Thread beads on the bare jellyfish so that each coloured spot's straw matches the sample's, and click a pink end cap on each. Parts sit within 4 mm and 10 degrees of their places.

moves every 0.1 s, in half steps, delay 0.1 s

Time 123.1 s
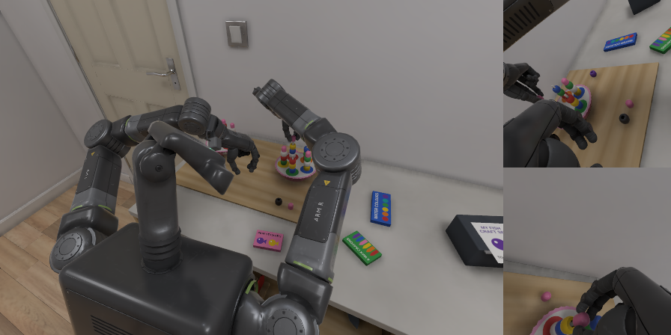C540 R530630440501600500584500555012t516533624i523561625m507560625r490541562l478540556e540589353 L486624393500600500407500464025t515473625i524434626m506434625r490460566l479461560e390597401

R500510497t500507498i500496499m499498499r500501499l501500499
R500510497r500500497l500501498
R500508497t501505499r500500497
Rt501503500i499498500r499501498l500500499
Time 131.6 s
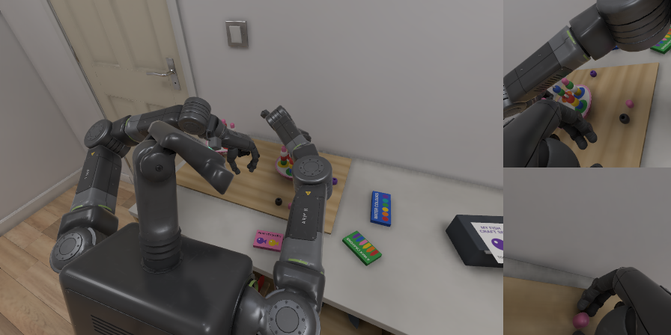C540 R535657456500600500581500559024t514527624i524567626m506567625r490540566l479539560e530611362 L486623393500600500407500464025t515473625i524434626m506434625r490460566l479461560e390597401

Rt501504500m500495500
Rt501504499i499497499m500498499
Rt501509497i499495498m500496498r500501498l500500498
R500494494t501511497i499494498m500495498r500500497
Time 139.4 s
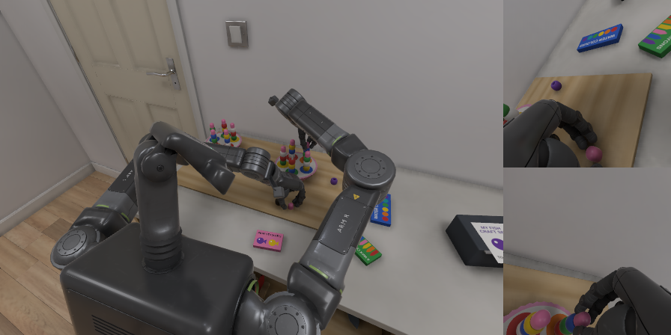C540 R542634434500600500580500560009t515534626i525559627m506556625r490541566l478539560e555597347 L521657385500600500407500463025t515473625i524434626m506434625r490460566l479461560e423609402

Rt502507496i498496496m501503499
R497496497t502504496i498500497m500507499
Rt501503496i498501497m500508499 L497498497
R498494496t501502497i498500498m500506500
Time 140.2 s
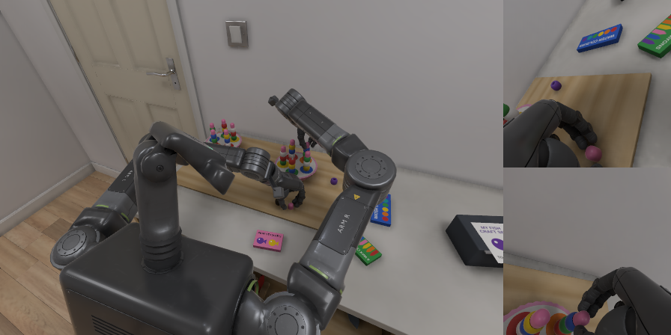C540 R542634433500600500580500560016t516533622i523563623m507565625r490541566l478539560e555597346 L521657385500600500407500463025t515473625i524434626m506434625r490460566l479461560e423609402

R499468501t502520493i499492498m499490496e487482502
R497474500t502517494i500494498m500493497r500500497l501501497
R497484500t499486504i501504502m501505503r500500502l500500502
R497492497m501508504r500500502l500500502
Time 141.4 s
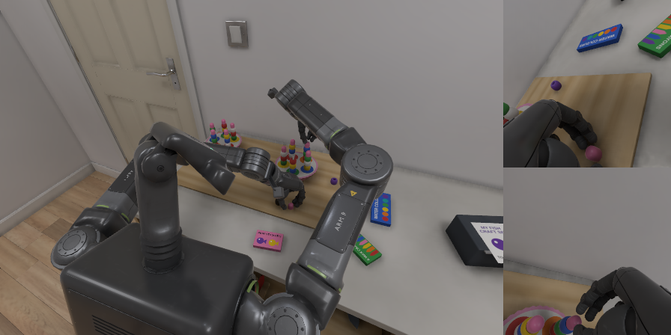C540 R541628434500600500580500560009t515535625i523560625m507559626r490540566l479539559e552593347 L521657385500600500407500463025t515473625i524434626m506434625r490460566l479461560e423609402

R499500499t501512496i499495498m499494497r500500498l500500498
R499502499t499500500i500499500m500499500r500499500l500500501
R499504499t499497501r500500501l500500501
R499508499r500500501
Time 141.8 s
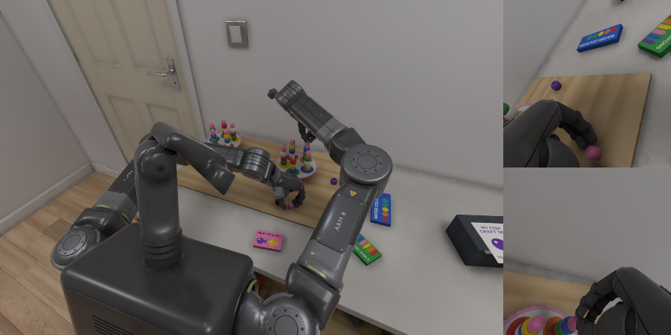C540 R541629434500600500580500560000t516543623i523555624m506554624r490540565l478539558e553594347 L521657385500600500407500463025t515473625i524434626m506434625r490460566l479461560e423609402

R497514497m500502501
R497520497
R496522499m500503502
R494524500i500499500m500504502
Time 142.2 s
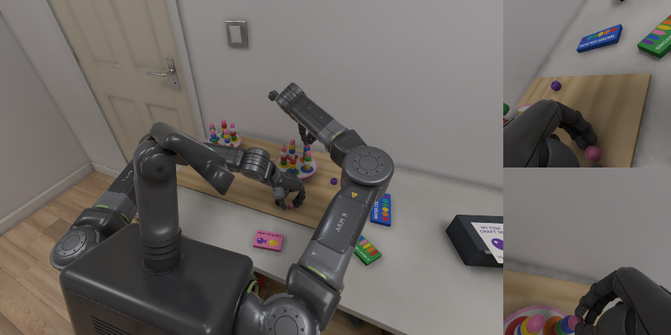C540 R542630434500600501580499559002t515538624i524556625m506554624r490540566l478539560e553594347 L521657385500600500407500463025t515473625i524434626m506434625r490460566l479461560e423609402

R494526500497500500500m501504502
R494528500
Rt501500500m501505503
hold
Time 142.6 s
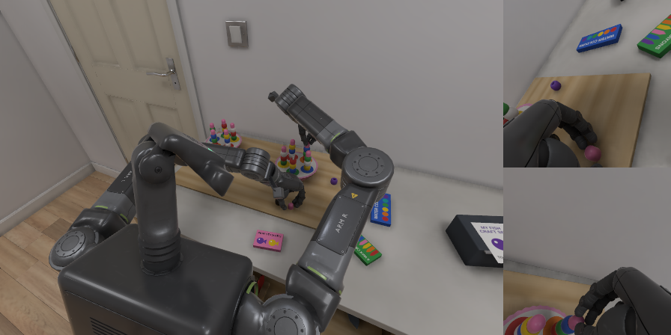C540 R542630434501600502581499559003t515537624i524556625m506554624r490540566l478539560e553595347 L521657385500600500407500463025t515473625i524434626m506434625r490460566l479461560e423610402

hold
R494510500t501494500i500506500m501513503 L499498501t500494500i500506500m500505500
R496492499t501488500i501512500m501520502
R501476490t501487500i500513500m501515501 Lt500495500m500505500
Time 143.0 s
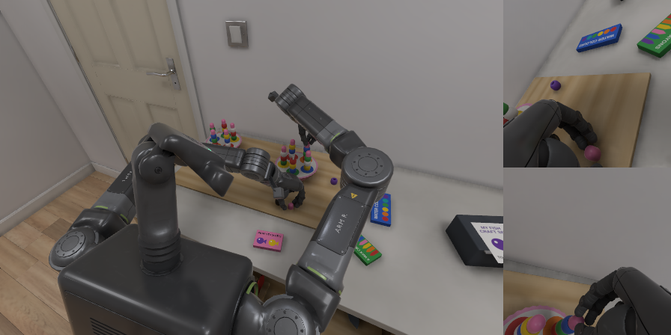C540 R542630434500600501581499559007t515536624i524557625m506558626r490540566l478539560e553595347 L521657385500600500407500463023t515472625i524435626m506435625r490460566l479461560e423610402

R508452473t500492500i499508500m500502499 L498494496t500493498i499504499m500503499l500500499
R521448449t500499500i499501500m499496499 L498496493t500491497i499505498m500504498r500500497l500500497
R533454433t500502500i500498500m499495499e545478449 L498494496t501493498m500502499
R539464425 L499480504i499506499r500500497l501500497
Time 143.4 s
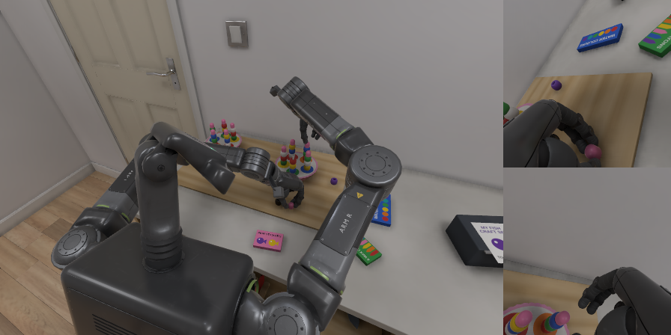C540 R544623429500600500580500559030t515524624i524569625m507569626r490540566l478539560e557592343 L521657385500600500407500463011t515466624i524439626m506440624r491460565l479461558e423610402

R540470421 L501460511t502493498i499506498m500502499r500500497l501499498
R540476421 L502442525l500499498
R542478419 L504430544t501494499i499505499m500501500r500500497l500500498
R538484424 L506430556t501495499i499504499l500500498
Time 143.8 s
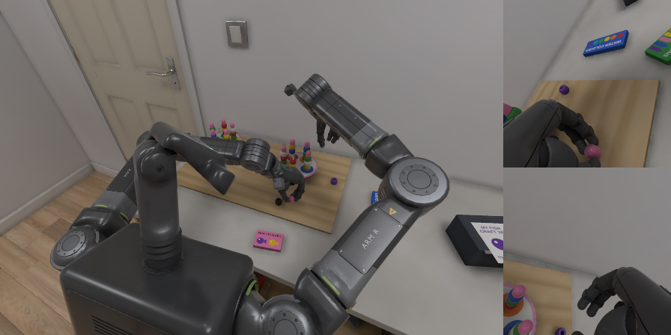C540 R554617412500600500580500559025t516526624i524567625m506567625r490540566l478539560e568590329 L522649388500600500407500463010t515466624i524440625m506441624r491460561l479460555e423606401

R534490431e533504441 L507434565i499505498r499499498e502478494
R524498452 L509440572t501498499i499504499m500499500l500499499e509478492
R514504469 L507446573i499503499r499498500l500499500
R505504486 L507456570t502498500r500499501l500500502
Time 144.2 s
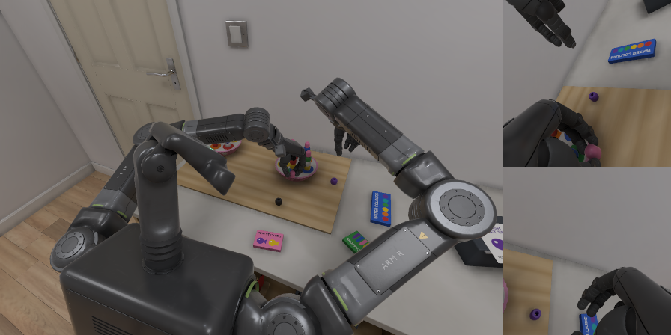C540 R562615398500600501580500559025t516526624i524567625m506567625r490540566l478539560e576591316 L524635402500600500407500463011t515466624i524440625m506441624r490460559l479460553e423601400

L508464563r500500502
L506478548t502495499i500504499m500501500
L502492531
L500498516501500499500t500496499i500503499r500499500
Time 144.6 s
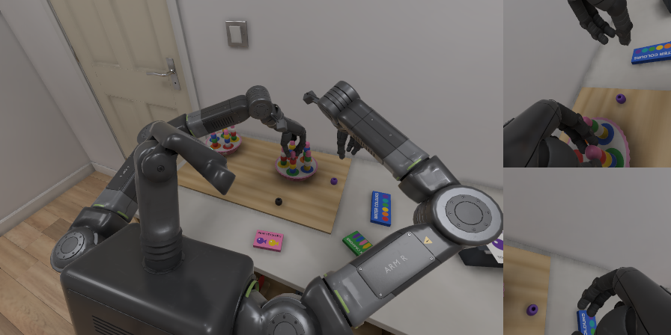C540 R562616396500600500580500560025t516526624i524567625m506567625r490540566l478539560e577592314 L526628416500600500407499463012t515467625i524440625m506440624r490459560l478460555e428599398

Lt500498499
Lt500499500m500499501r500500501
L497500497i499502500l501501501
Lr500501502
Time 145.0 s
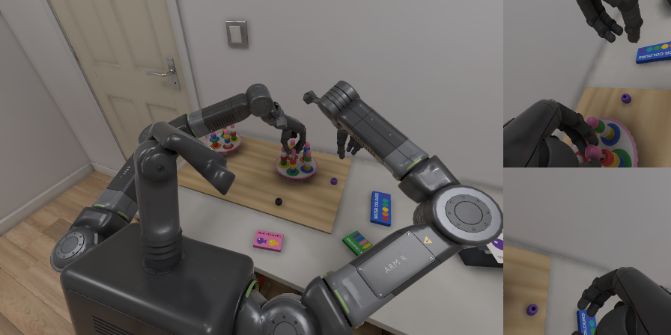C540 R562616396500600500580500559025t516526624i524567625m506567625r490540566l478539560e577591314 L526627418500600500407500463012t515467624i524440625m506441625r490459561l478460555e428600398

Ll500501501
Ll500500501
R497498500 Lr500500501l500500501
hold
L497498500t501499499r500500501l500500501
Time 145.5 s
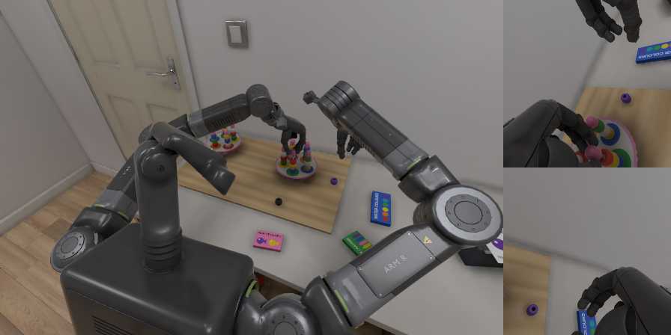C540 R562616396500600500580500559025t516526624i524567625m506567625r490540566l478539560e577591314 L526628418500600500407500463013t515468625i524440626m506440625r490460563l478461557e428600398

R499498499 Lr500500501
Lt500499500r500500501
L500498500m500499500r500500501l501500501
L501498501t500497499m500500499
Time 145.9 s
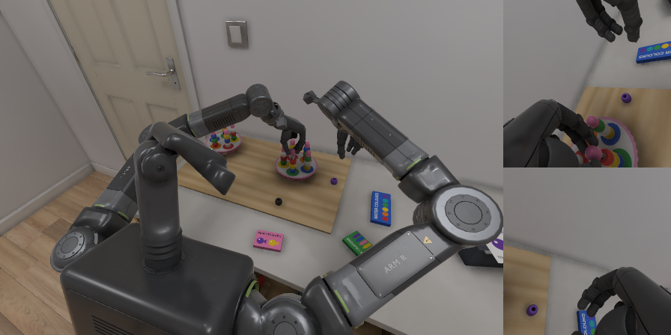C540 R563616396500600500580500559025t516526624i524567625m506567625r490540566l478539560e577592314 L526628419500600500407500463014t515468625i523440626m506440625r490460564l478461558e428600398

L501504501t500497499
L499512501
L497514500
L497510500t501496499i500503499m500501500r500500499l500500499
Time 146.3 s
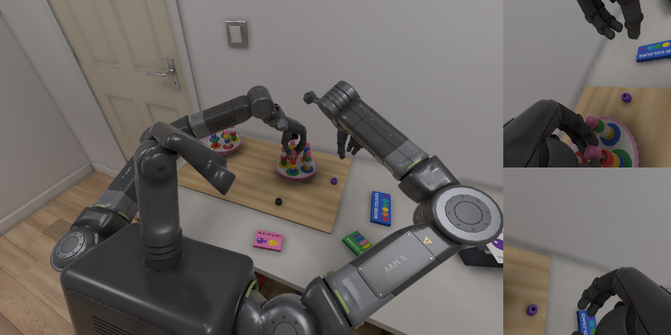C540 R563616396500600500580500559025t516526624i524567625m506567625r490540566l478539560e577592314 L527630419500600500407500463013t514468624i524440626m506440624r490460565l479461558e429601398

L499508499r500500498l500500498
L497510497r500500497
L497508497r500499498l500499498
hold
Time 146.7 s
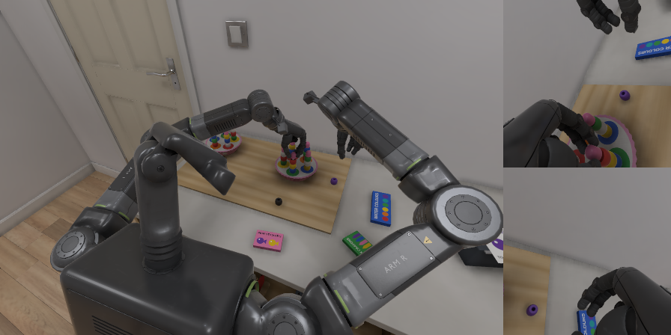C540 R563616396500600500580500559025t516526624i524567625m506567625r490540566l478539560e577592314 L527632419500600500407500463012t515467624i524440626m506441624r490460562l479461557e428602399

hold
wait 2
L497500500t501498500i499502499
Lt500499500i500501500
Lt500501500i500499500m500499500
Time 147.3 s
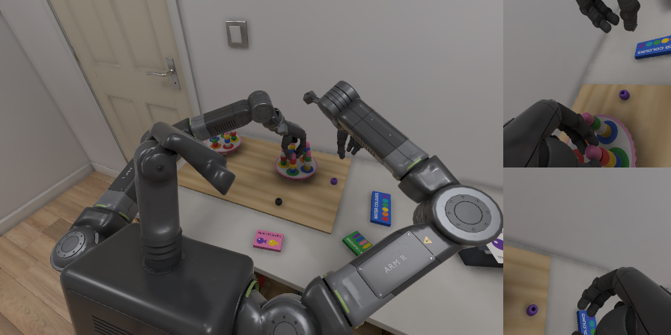C540 R563616396500600500580500559025t516526624i524567625m506567625r490540566l478539560e577592314 L527633419500600500407500463012t515468624i524440626m506441624r490459562l479460556e428603399

L499496499i500498500m500498500
L499482499t500502500i500498500m500497500
L500466497t500502500i500498500e508478491
L498472496i500498500e507480493
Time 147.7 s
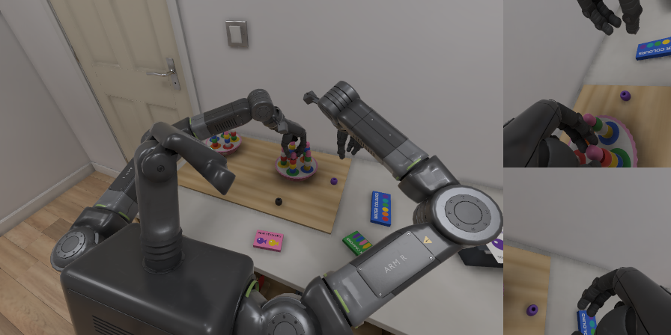C540 R563616396500600500580500559025t516526624i524567625m506567625r490540566l478539560e577592314 L527631419500600500407500463016t514469624i524438626m506439624r490459562l479460556e429602399

Li500498500m500499501r500500502l500500502e507500498
Lm500498501r500501503l500501503
Lr500501503
Lt501497500i500504500m500502500r500501503l501501502
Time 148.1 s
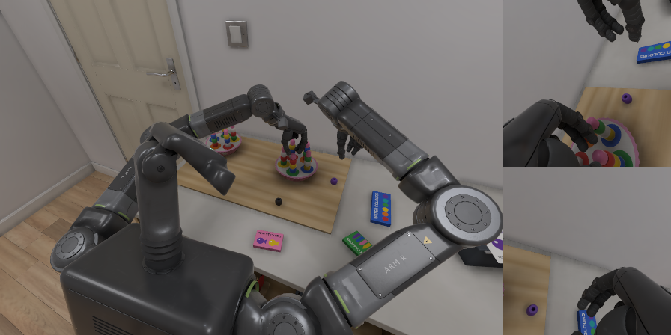C540 R563616396500600500580500559025t516526624i524567625m506567625r490540566l478539560e577592314 L527629419500600500407500463019t514470624i524436626m506437625r490459564l478460558e429600398

Lt501495500i500506500m500505500
Li500507500m500505500
L497498497t500496500m500505500
Lt500496500i500503499
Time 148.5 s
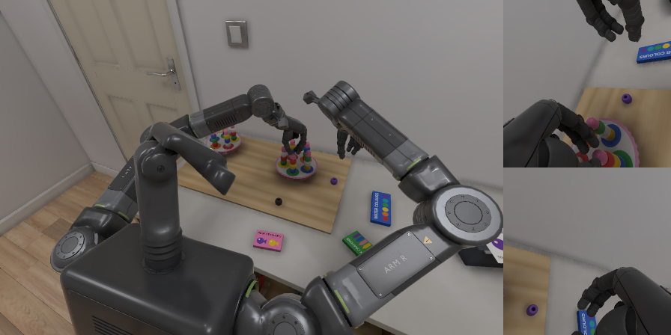C540 R563616396500600500580500559025t516526624i524567625m506567625r490540566l478539560e577592314 L527628419500600500407500463009t515466624i524442626m506441625r490460566l479461559e429600398

Lt500494498i499505498m500503498r500500499
Lt500499500i500501500m500501500r499500500
Lt500497499i499502500m500502500
Lt501491497i499504498m500505498r500499498l500500498
L499500499t500501501i500499500m500499500r500499500l500500501
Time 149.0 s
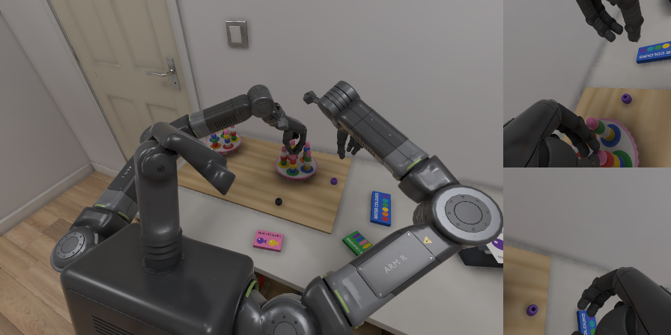C540 R563616396500600500580500559025t516526624i524567625m506567625r490540566l478539560e577592314 L527628419500600500407500463002t515462624i524446625m506444625r490460566l479461559e429600398

L499502499m500498501l500500501
L497504497r500500501
L496506499
L497514500
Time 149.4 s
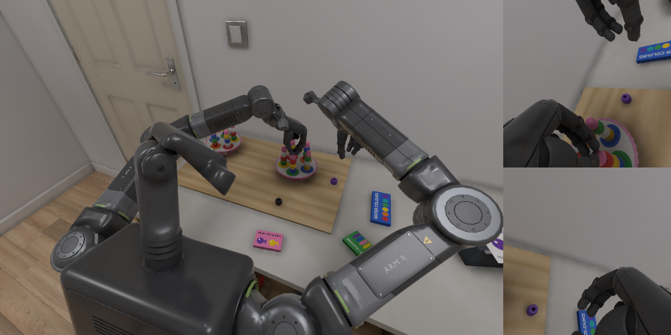C540 R563616396500600500580500559025t516526624i524567625m506567625r490540566l478539560e577592314 L527629419500600500407500463001t515461624i524445625m506444625r490459566l479461560e429601398

L497520500t500503501
L497524497
L499528499t500504501
L499532499t500505501
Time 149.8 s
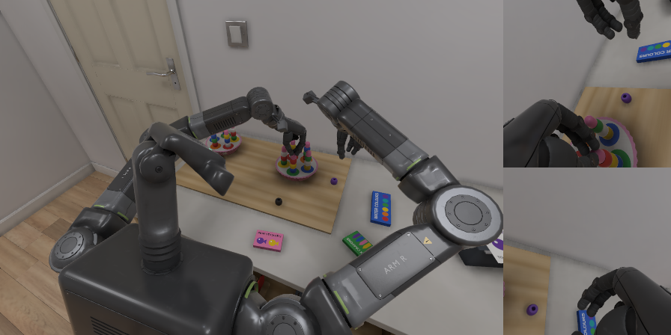C540 R562616396500600500580500559025t516526624i524567625m506567625r490540566l478539560e577592314 L527630419501600501407501463001t515460624i524445625m506443626r490460566l479461560e429602398

L499532499t500505501
Li500499500m500502499
Lt501500501i500501500m500503499
L497524500t502491498i499504499m500505498r500500498l500500498
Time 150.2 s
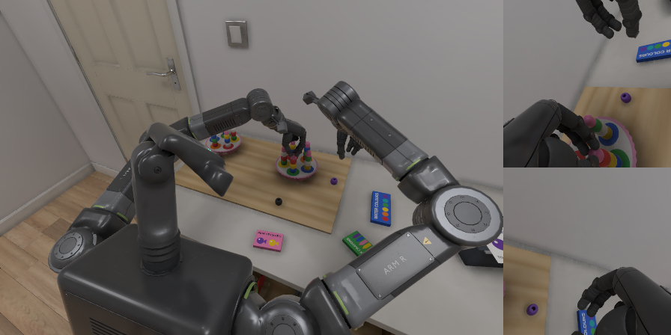C540 R562616396500600500580500559025t516526624i524567625m506567625r490540566l478539560e577592314 L527631419501600501407501463008t513466624i524444625m506443626r490460566l479461560e429603399

Lt502487497i498507498m500504499r500500497
Lr500500497l501500497
Lt502492498i499505499m500503499
L499500499t501498499i500502499m500502499r500500501l500500501
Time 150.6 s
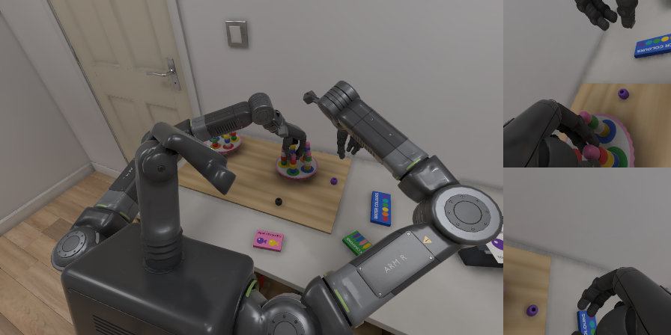C540 R562616396500600500580500560025t516526624i524567625m506567625r490540566l478539560e577592314 L527634419500600500407500463009t513466625i524442626m506442626r490460563l479461558e428604399

L500500500t500502500i500500499m500500499r500500502
L500500500t500502500i500499500m500499500
Lt500502500i500498500m500498500
Lt500502500i500498500m500497500
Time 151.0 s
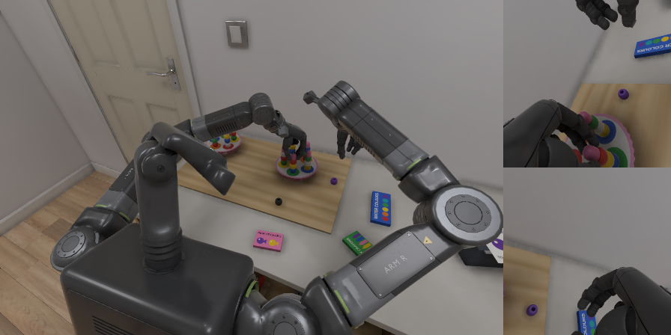C540 R563616396500600500580500559025t516526624i524567625m506567625r490540566l478539560e577592314 L527635419500600500407500463012t513469625i524441626m506442626r490460565l478461558e429604399

L499494499t501505500i500495500m500494500
L497480497t502503500r500500501l500500501
L496468496t502500500m500497500
L496468496t501498499i499499499e505482494
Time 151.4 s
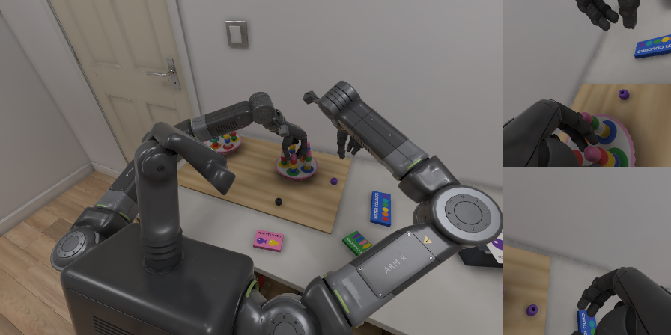C540 R563616396500600500580500559025t516526624i524567625m506567625r490540566l478539560e577592314 L527633419500600500407500463022t514473625i524436626m506437626r490460565l478461559e429603399

L496478499i499500499e507488495
L497488500l501500500e505494497
hold
hold
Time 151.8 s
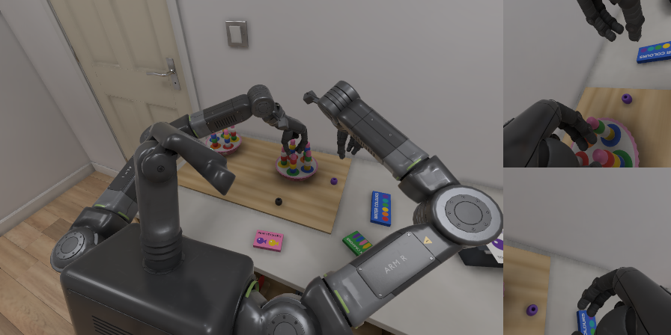C540 R563616396500600500580500559025t516526624i524567625m506567625r490540566l478539560e577592314 L527628419500600500407500463020t515471624i523436625m506436626r490460566l478461559e429600398

hold
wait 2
Lt500495500i500504500m500506499
L499498499
Li500504500m500505500
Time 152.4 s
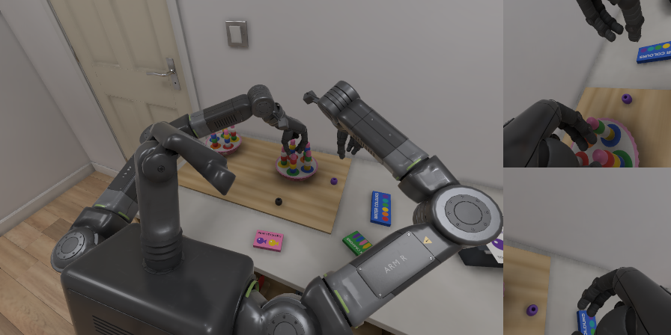C540 R563616396500600500580500559025t516526624i524567625m506567625r490540566l478539560e577592314 L527628419500600500407500463018t515470624i523436625m506437625r490460566l479461559e429600398

Lt500496500i500504500m500504500
L497500497t500496500i500504500
L497502497t500498500i500501500
L499504499t501489496i499505498m500506498r500500498l500500499
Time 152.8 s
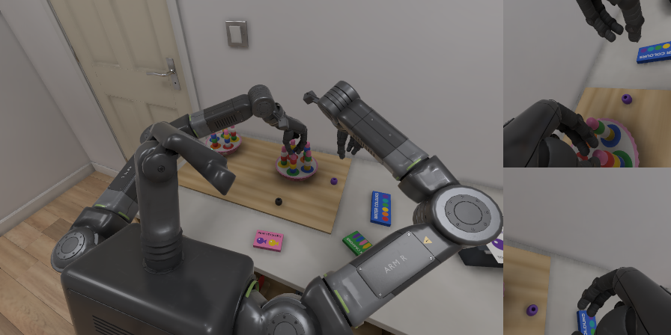C540 R563616396500600500580500559025t516526624i524567625m506567625r490540566l478539560e577592314 L527629419500600500407500463006t515464624i523442625m506444625r490460566l479461559e429600398

L499506499t500498500i500501500m500501500r500500501l500500501
L497512497t501492498i500504499m500503499r500500499l500500499
L497518497t500498499i500501500m500500499r500500497l500500498
L499524499r500500497
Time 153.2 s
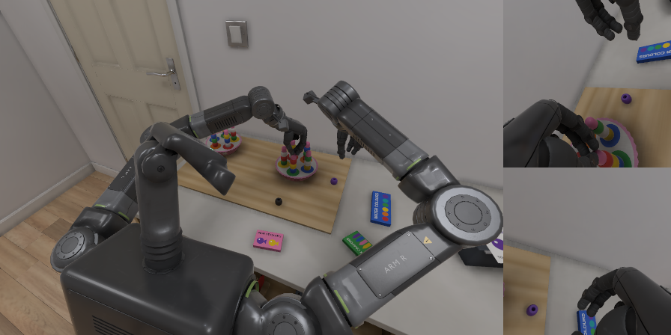C540 R562616396500600500580500559025t516526624i524567625m506567625r490540566l478539560e577592314 L527629419501600501407501463000t515459623i523445625m506446624r490460566l479461559e429601398

L499530499m500501500r500500497l501500497
L499532499r500499498l501499498
L500536500
Ll500499500
